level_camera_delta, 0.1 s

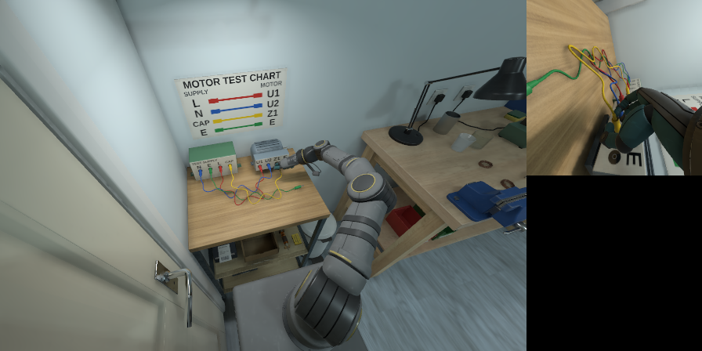R 76 638 626, -30 83 46, -94 -18 -30, 7, tips 15 25 90, 15 53 91, 6 36 62. Base. Head -14 48. Camera 694, 0 74 67, 100 0 0

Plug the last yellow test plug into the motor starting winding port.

R498500509500501500501t499501500i499501501m500501500
